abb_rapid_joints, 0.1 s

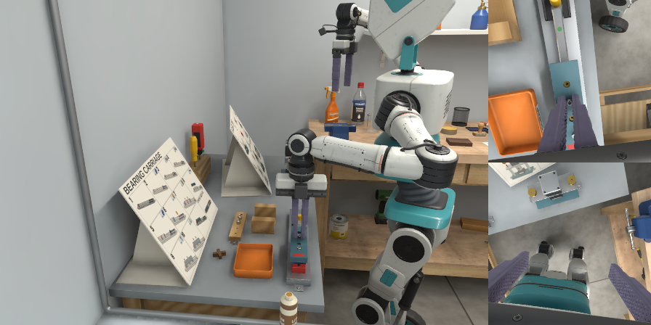R joints 140 20 -92 98 -41 98 -99, 302 -38 387, 0 0 -100, 0 -100 0, 128. L joints 106 122 -103 120 -97 94 112, 205 545 76, 0 0 -100, -91 -41 0, 10. Torso joints 386. Base. Camera -161 1408 623, 50 -80 -34, -85 -52 -2
T_ROB_R: MoveAbsJ [140.2,19.7,-92.0,97.7,-40.9,97.8,-99.3], vmax, fine, tool0;
T_ROB_R: g_MoveTo 128.0;
T_ROB_L: MoveAbsJ [105.9,122.5,-103.4,119.6,-97.5,94.4,112.2], vmax, fine, tool0;
T_ROB_L: g_MoveTo 9.5;
Set_torso [386.0];
Set_base [0.0,0.0,0.0];

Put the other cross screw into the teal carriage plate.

T_ROB_L: MoveAbsJ [105.9,122.5,-103.6,119.7,-97.6,94.3,112.2], vmax, fine, tool0;
T_ROB_L: g_MoveTo 23.5;
